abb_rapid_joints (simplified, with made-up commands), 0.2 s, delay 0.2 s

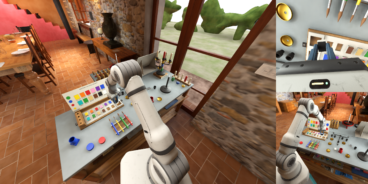R joints -26 44 90 -1 47 -20, 601 258 92, 0 -1 -100, -73 69 -1, 25. Torso joints 448. Base. Camera 6 138 745, 72 -11 -68, -15 -99 0
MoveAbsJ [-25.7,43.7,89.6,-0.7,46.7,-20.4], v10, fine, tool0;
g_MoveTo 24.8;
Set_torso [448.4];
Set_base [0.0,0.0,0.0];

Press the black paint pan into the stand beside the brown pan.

MoveAbsJ [-32.8,47.8,85.3,-0.3,47.0,1.8], v200, fine, tool0;
g_MoveTo 0.0;
